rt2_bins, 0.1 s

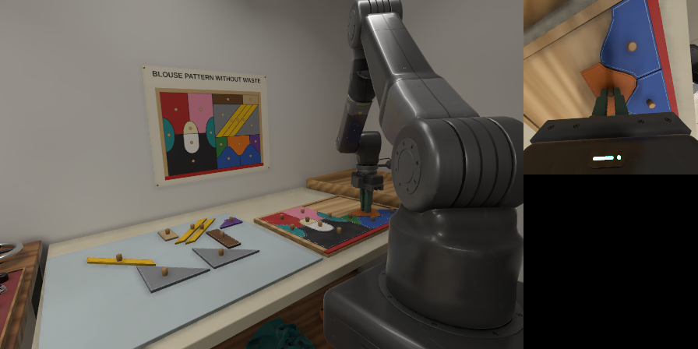R 464 -386 831, 0 0 -100, -95 30 0, 12. Base. Camera -90 387 1128, 83 -53 -18, -55 -84 -4

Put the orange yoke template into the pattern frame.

0 128 128 128 128 128 128 255 128 128 128
